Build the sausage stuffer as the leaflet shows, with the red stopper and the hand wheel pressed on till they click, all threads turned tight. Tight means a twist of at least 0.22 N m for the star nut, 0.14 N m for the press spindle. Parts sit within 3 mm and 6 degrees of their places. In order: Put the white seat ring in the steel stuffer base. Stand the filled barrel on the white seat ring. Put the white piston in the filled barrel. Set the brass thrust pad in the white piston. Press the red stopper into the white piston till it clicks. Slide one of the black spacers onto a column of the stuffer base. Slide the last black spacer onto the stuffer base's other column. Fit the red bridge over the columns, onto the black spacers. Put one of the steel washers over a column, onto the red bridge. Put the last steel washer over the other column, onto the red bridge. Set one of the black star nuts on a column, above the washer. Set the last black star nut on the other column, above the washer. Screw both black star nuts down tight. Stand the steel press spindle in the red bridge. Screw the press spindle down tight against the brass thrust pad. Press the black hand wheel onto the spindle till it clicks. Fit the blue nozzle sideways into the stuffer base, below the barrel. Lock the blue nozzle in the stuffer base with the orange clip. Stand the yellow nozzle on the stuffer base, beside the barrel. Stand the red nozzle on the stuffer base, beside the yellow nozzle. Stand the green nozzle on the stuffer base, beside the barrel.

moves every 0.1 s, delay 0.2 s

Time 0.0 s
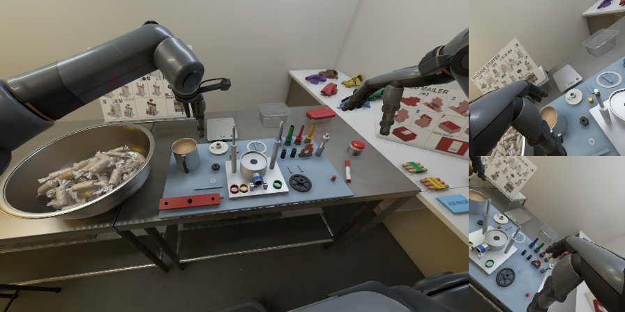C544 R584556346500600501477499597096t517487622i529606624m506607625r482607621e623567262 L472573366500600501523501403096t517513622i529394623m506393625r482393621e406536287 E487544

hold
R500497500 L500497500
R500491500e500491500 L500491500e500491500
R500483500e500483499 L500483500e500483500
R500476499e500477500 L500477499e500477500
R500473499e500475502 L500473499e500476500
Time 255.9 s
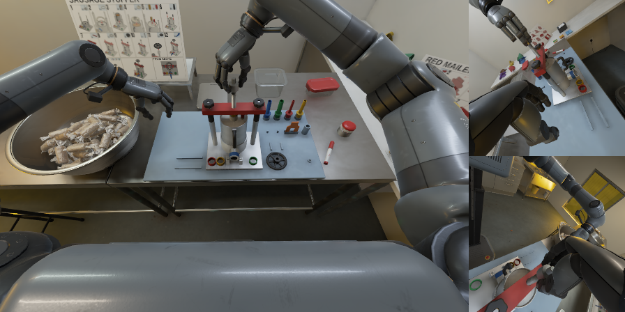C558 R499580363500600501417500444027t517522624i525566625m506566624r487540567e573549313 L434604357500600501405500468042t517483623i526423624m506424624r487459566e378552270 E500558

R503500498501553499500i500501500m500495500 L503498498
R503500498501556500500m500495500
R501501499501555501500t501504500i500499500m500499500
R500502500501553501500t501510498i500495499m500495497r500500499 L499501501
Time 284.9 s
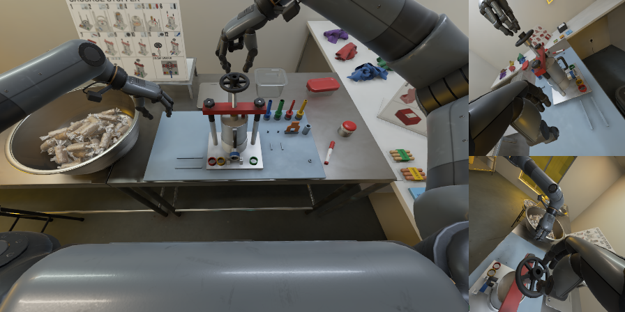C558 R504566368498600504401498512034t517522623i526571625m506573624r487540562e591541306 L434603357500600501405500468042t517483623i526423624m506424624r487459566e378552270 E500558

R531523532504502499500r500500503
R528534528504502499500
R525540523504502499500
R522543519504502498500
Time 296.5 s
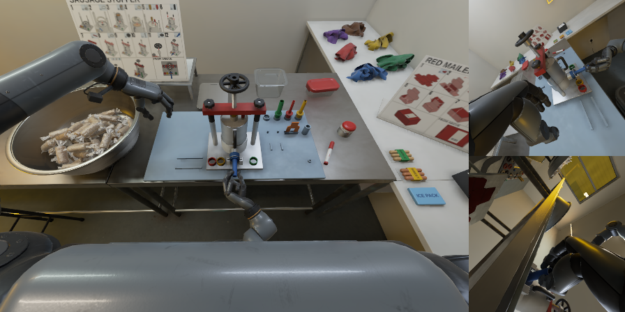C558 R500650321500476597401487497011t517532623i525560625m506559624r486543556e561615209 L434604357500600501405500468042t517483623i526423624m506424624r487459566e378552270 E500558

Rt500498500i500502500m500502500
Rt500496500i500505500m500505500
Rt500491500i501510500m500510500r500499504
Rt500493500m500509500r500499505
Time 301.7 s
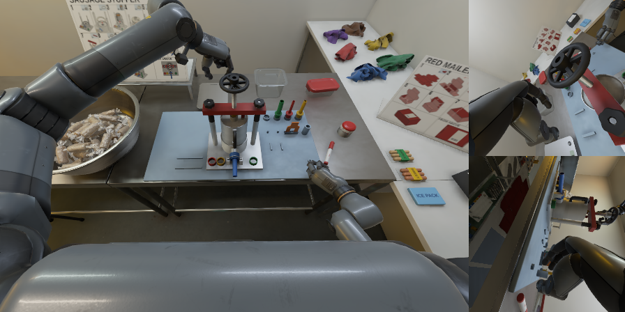C558 R589647330537556574415489551029t517524623i526570624m506570624r487541566e601593201 L491582387497595531404506474025t517483623i526426625m506456575r487460566e410555305 E500558

R520479547486509509500 L552498497507501500500
R515478549486509509500 L552506496508501500500e529503510
R509477550486510509500 L550516494508501501500e529506508
R504476550487510510500 L547523494508501500500
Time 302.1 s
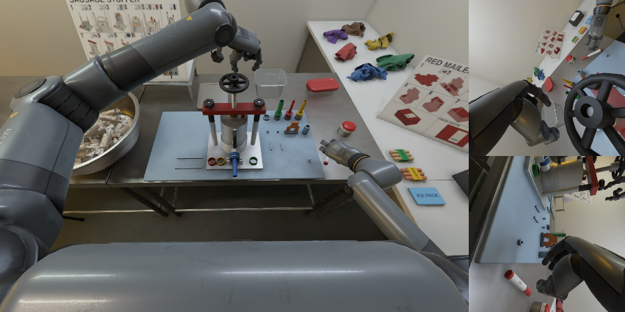C558 R600639348538574555424490565029t517524623i526570624m506570624r487541566e613592224 L514579387497591541403508476029t517484624i526423625m506456575r487460567e424555311 E500558

R498476550488509511500 L543529494507502500500
R494477550488509511500 L540534494507502500500
R489478551488509512500 L539537494508501500500
R486479551489510512500 L538539495508501500500
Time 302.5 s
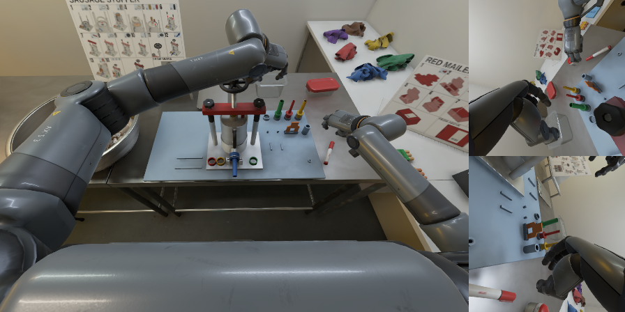C558 R601630369531589534436493576029t517524623i526570624m506570624r487541566e614590251 L534590385497586550403509479029t517484624i526423625m506456575r487460567e436561312 E500558

R482481550490510512500 L536540495508501500500
R479483548490509513500 L534541495507501500500
R476485546491509513500 L533543495507502500500
R476487541492508512500 L531543496508502500500
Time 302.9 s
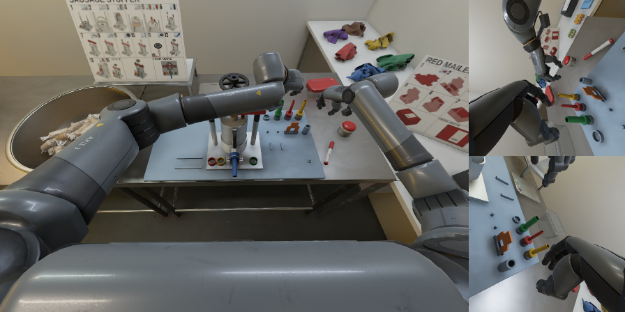C558 R594623390518597514448497586029t517524623i526570624m506570624r487541566e605586279 L550606383497580560402511481029t517484624i526423625m506456575r487460567e450572310 E500558

R478491532494507510500 L529543496507501499500e535522482
R483494522497505507500 L526541496507501499500e534515483
R492498510499503503500 L520533497506501500500e529507486
R498499503 L513525498504500500500e522504489
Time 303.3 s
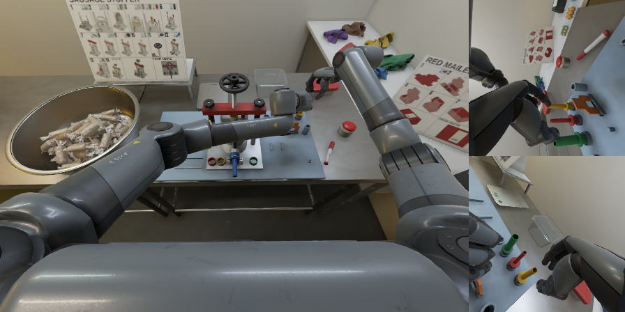C558 R584619405502600501458500591029t517524623i526570624m506570624r487541566e593579296 L564624382499574567402513484029t517484624i526423625m506456575r487460567e466580302 E500558

L505513500502500500500
hold
hold
hold
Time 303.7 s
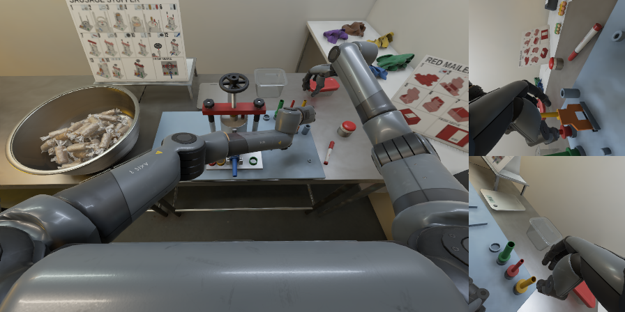C558 R582619407500600501460499592029t517524623i526570624m506570624r487541566e591578297 L568633382499570571402513485029t517484624i526423625m506456575r487460567e471581300 E500558

hold
hold
L494490497498500500500e486492510
L487480494496500500500e471485518
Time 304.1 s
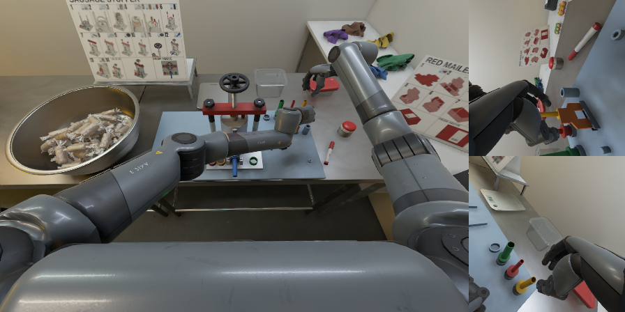C558 R582619407501600501460499592029t517524623i526570624m506570624r487541566e592578297 L568633382499571571402513485029t517484624i526423625m506456575r487460567e471581300 E500558

L477469492494500500500e460479523
L471461490493500500500e455474522
L467456492492500500500e455467520
L465455495492500500500
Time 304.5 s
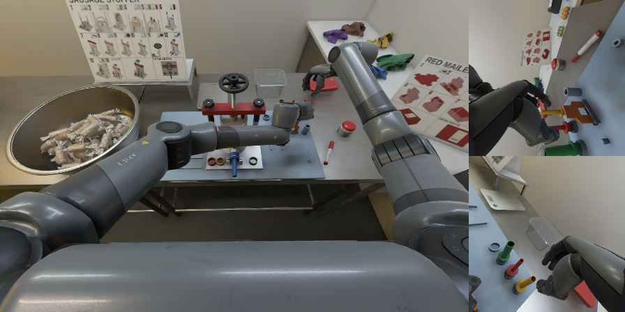C558 R582619407500600501460499592029t517524623i526570624m506570624r487541566e592578297 L562623379499575566402513485029t517484624i526423625m506456575r487460567e456573308 E500558

L463456500491500500500
R499500498t500497500i500503500m500503500 L462458506491500500500
R495501492501498497500 L460460513491500500500
R491502484504496494500 L458464517491500501500
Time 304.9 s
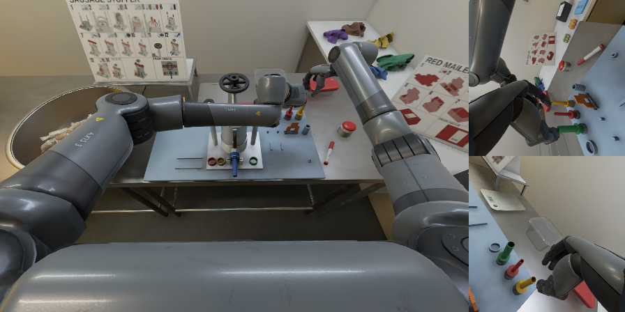C558 R582619407500600501460499592030t517524623i526570624m506570624r487541566e592579297 L547605377500582557402511484029t517484624i526423625m506456575r487460567e438558313 E500558

R484503474506494491500 L456468520491499500500
R479503466508492488500 L455473521491499500500
R476503462510491487500 L452479520491500500500
R475503462510491487500 L449485517492500500500
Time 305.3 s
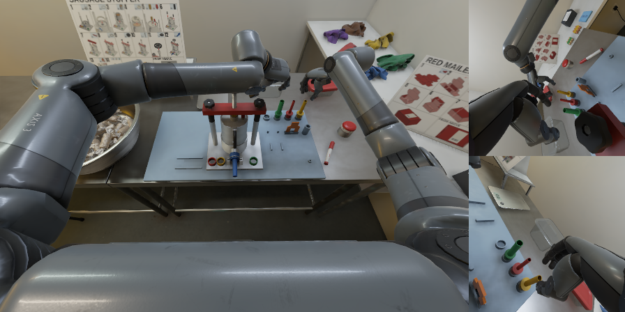C558 R578619399511599508454498589035t517521623i526573624m506573624r487541566e599586285 L528591384500589547402509482029t517484624i526423625m506456575r487460567e427545312 E500558

R474504462510491487500 L445492511492500500500e474492491
R474503463511490488500 L444497505491500500500e473493489
R473503463511490488500 L444502497491500500500
R474502463512491488500 L446504491491500500500
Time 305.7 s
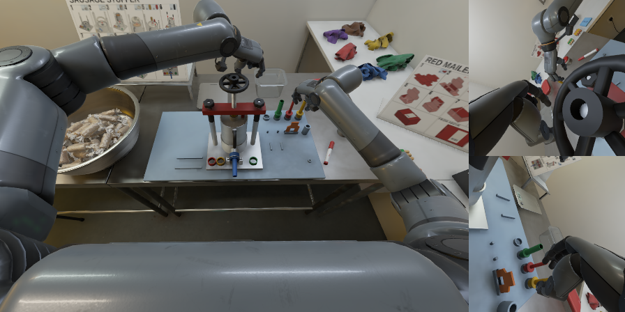C558 R568620383527593526441494581035t517521623i526573624m506573624r487541566e605593270 L506586390500593536402507482029t517484624i526423625m506456575r487460567e416541308 E500558

R474501463512491489500 L448508486491500501500
R473501464512491490500 L449510482491500501500
R473500465513491490500e496511468 L450512479492500500500e471500478
R472500466513491490500 L451513477491500500500e473498478
